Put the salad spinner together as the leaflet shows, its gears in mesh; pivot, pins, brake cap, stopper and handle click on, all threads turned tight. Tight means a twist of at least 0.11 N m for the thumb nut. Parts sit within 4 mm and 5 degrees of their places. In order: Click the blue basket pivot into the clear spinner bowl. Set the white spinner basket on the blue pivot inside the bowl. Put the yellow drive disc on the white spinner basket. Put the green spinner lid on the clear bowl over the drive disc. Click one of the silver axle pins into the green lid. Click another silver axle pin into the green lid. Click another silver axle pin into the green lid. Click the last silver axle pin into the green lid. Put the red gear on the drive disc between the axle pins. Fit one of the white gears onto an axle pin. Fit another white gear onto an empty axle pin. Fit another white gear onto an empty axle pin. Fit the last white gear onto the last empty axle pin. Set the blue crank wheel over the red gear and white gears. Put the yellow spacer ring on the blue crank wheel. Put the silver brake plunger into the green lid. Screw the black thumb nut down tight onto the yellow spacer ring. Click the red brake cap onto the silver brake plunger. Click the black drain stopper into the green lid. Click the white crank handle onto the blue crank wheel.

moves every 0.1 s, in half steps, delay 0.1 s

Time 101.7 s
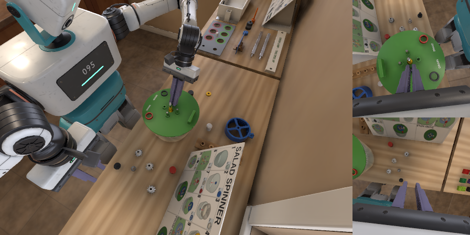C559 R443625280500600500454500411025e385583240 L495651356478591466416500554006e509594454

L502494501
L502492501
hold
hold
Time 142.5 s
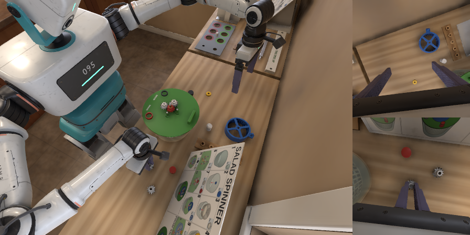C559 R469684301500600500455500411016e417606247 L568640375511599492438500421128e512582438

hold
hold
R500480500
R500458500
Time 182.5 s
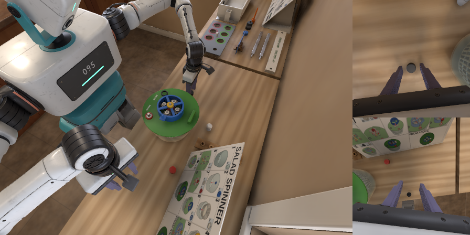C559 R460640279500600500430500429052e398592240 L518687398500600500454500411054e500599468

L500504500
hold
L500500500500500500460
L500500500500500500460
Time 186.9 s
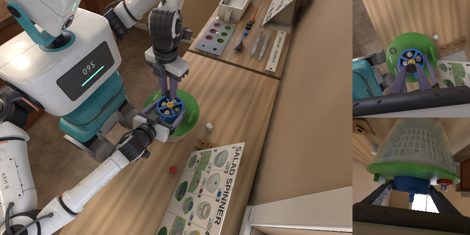C559 R493651352541540582411500545109e410622246 L492630351500600500579500439029e506561425

R500504500500500500490
R500508500
R500512500
R500516500
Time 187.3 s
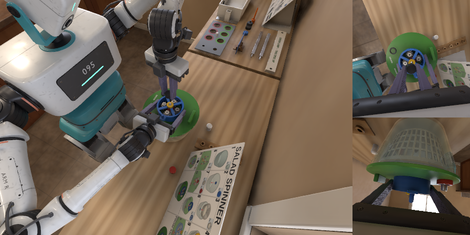C559 R493651352541540582411500545109e410622246 L492630351500600500579500439029e506561425

hold
hold
hold
hold
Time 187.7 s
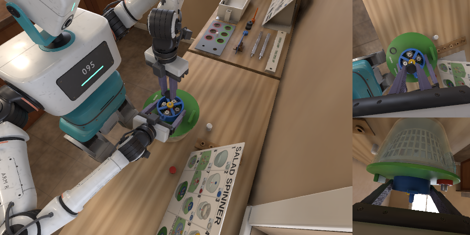C559 R493651352542540582411500545109e410622246 L492630351500600500579500439029e506561425

L503516499
L503534499
L503546499
L503548499
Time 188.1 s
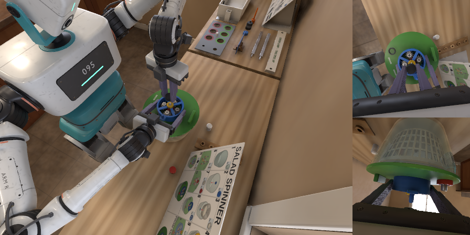C559 R493651352542540582411500545109e410622246 L492636351500600500579500439029e507564424

L503540499
L503526499
L502514501
L500504500
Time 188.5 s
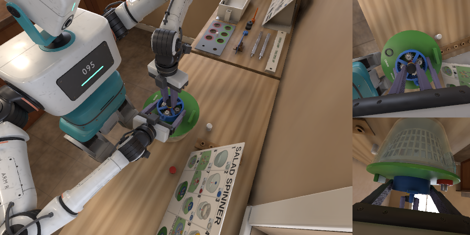C559 R493651352542540582411500545109e410622246 L492642351500600500579500439029e508566424

hold
hold
hold
L500504500500508500500
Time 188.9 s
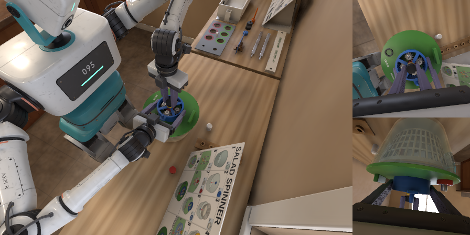C559 R493651352542540582411500545109e410622246 L492642350500600500579500439029e508566423

L500504500500544500500
L500504500502584501500e508516497
L500504500502604501500
L500504500500608500500
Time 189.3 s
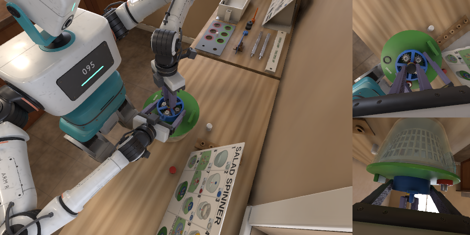C559 R493651352542540582411500545109e410622246 L492642350500600500537500407029e510569423

L500504500500606500500e510522498
L500504500502606501500
L500504500502608501500
L500504500499608502500e507520499
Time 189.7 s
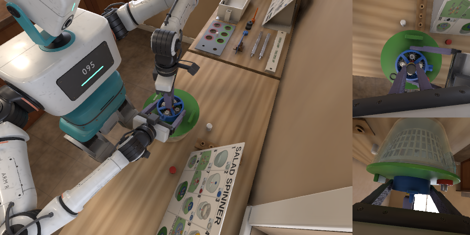C559 R493651352542540582411500545109e410622246 L492642351501600500468500405029e512573423

L500504500499606502500
L500504500500606500500
L500504500500608500500e506520496
L500504500500608500500
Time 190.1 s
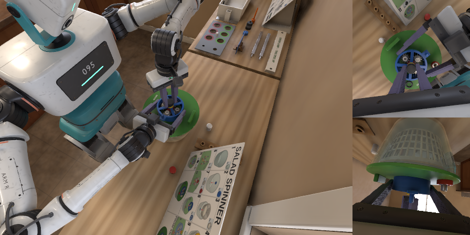C559 R493651352542540582411500545109e410623246 L492642351501600500405500468029e514578423

L500504500500606500500
L500504500501606503500e504514495
L500504500501608503500
L500504500500608500500
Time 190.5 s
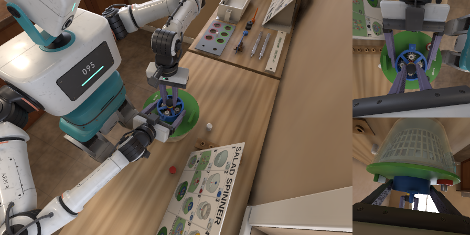C559 R493651352542540582411500545109e410623246 L492642350500600500411500546029e515582422

L500504500500608500500
L500504500499608502500e503518497
L500504500501606503500
L500504500500606500500
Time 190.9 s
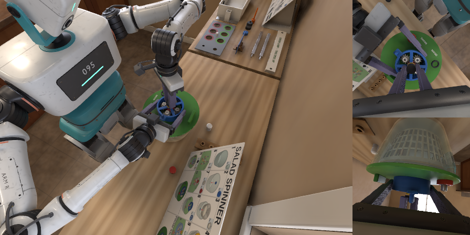C559 R493651352542540582411500545109e410623246 L492642351500600500463500593029e516585421

L500504500500608500500e503516497
L500504500501608503500
L500504500502606501500
L500504500500606500500e502512496
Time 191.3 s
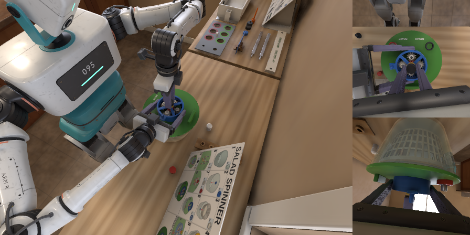C559 R493651352542540582411500545109e410623246 L492642350500600500542500591029e516589420

L500504500499608502500
L500504500502608501500
L500504500502608501500
L500504500499600502500e501512498
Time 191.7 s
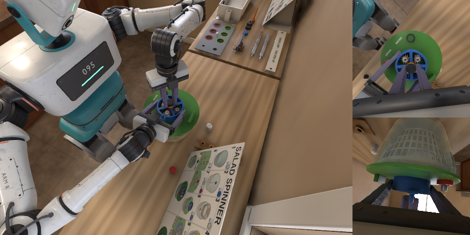C559 R493651352542540582411500545109e410623246 L492642350501600500595499532029e517592419

L500504500499562502500
hold
L500504500
hold
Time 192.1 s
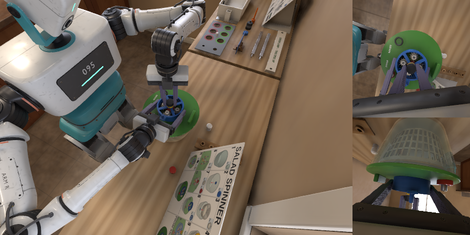C559 R493651352542540582411500545109e410623246 L492642350500600500600500495029e517593419

L500504500502502501510
L500504500502502501509
hold
hold
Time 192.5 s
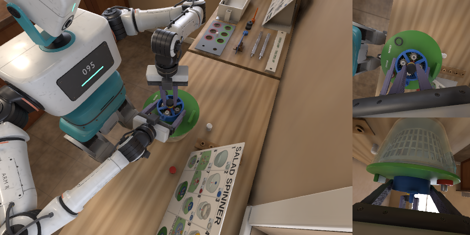C559 R493651352542540582411500546109e410623246 L492643350500600500600500495038e517594419

L502500501500492500500
L502500501500454500500
L501500498500414500500
L501500498500398500500e498484504
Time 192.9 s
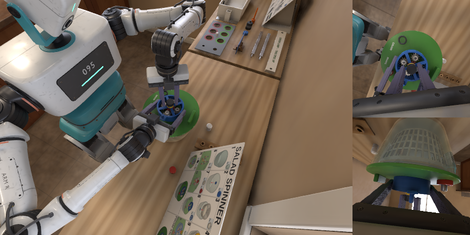C559 R493651352542540582411500545109e410623246 L492643351500600500598500519038e517593419

L501500498500394500500
L502500501500392500500
L502500501500394500500e497482507
R500516500497500501500 L502500501500394500500
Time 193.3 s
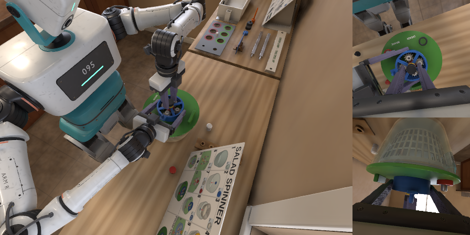C559 R493651352542540582411500545109e410623246 L492643351500600500544500590038e516589420

L502500501500394500500
L501500498500394500500
L503500499500394500500e497482503
L502502501500394500500
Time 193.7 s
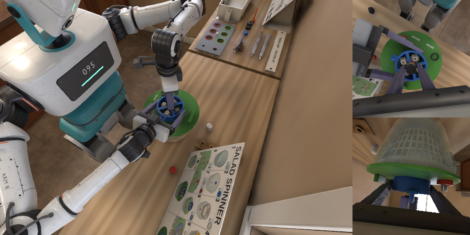C559 R493651352542540582411500545109e410623246 L492643350500600500475500597038e516587421

L500500500500392500500
L500500500500392500500e494478504
L503500499500394500500
L502500501500394500500
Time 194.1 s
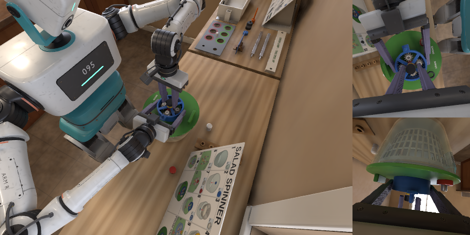C559 R493651352542540582411500546109e410623246 L492642351500600500407500538038e515582422

L500500500500394500500
L500500500500394500500e494480504
L503500499499394502500
L503502499499394502500
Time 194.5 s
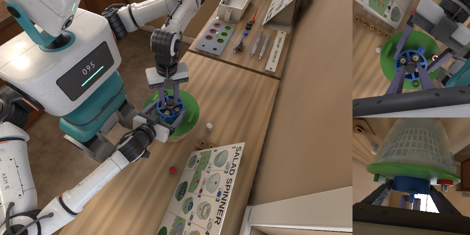C559 R493651352542540582411500546109e410623246 L492642351501600500405501468038e514579422

L502502501500394500500e492478503
L500500500500394500500
L500498500500394500500
L503500499500394500500e492478503
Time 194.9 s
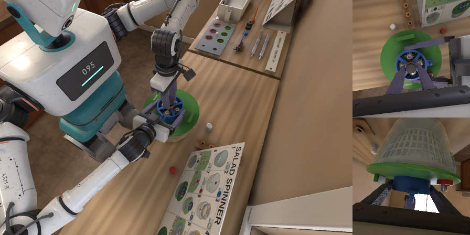C559 R493651352542540582411500546109e410623246 L492642351500600500459500409038e512575423

L503502499500392500500
L500500500499392502500
L500500500499402502500e489478504
L502500501500440500500
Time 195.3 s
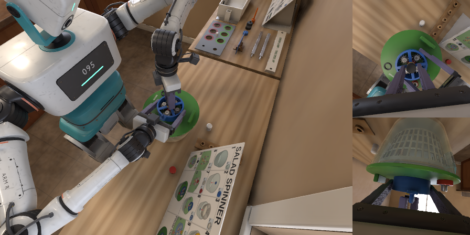C559 R493651352542539582411500546109e410623246 L492642351500600500546500411038e510569423

L502500501500480500500
hold
L503502499500500500497
hold
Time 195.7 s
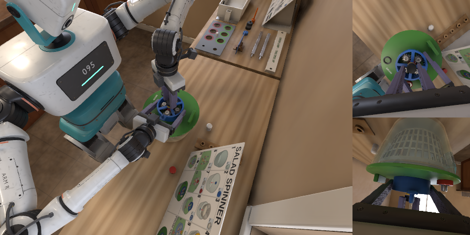C559 R493651352542539582411500546109e410623246 L492642351500600500554500416038e509568424

L500500500
L500500500
L502500501500500500497
hold
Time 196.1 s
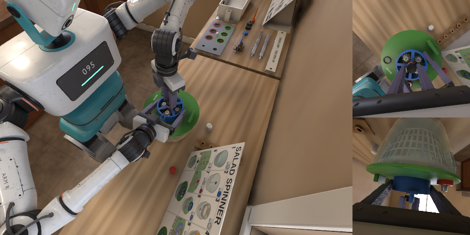C559 R493651352542539582411500546109e410623246 L492642351500600500554500416032e509568423

L503502499500500500497
L501502498
L500500500500500500497
hold
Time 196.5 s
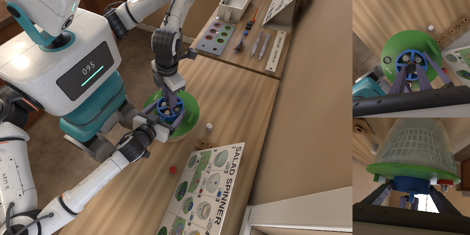C559 R493651353542539582411500546109e410623246 L492642350500600500554500416029e509568423

L502500501500508500500
L500502500500544500500
L500502500500582500500
L500502500502598501500e510520498
